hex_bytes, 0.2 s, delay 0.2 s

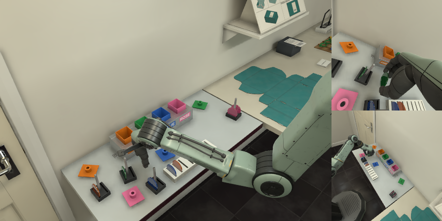R -111 754 682, 1 100 2, -32 -1 95, 41, tips 19 26 148, 31 90 150, 8 81 149, -13 51 68. Base. Camera 843, -2 62 79, 100 4 0

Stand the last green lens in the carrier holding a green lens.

866803862800800800C63800800800800800800800800800800800800800800800
